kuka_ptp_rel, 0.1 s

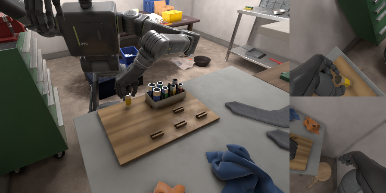R joints 143 21 -84 99 -84 97 -101, 437 -15 337, 0 0 -100, 100 0 0, 96, tips 15 -12 123, 21 106 124, 4 106 125, -13 107 122, -28 104 102. L joints 85 55 -63 101 105 -75 -35, 493 191 77, 0 0 -100, -20 98 0, 18, tips 15 -24 124, 15 -71 125, 6 -44 74, -10 -40 66, -22 -39 60. Torso joints 171. Camera 1013 225 467, -79 5 -61, 8 100 -2

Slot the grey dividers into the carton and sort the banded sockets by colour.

L: GRIP(17.0)
L: SET_thumb({thumb_x 0.0, thumb_y -2.5, thumb_z 0.0})
L: SET_index({index_x 0.1, index_y 1.8, index_z 0.0})
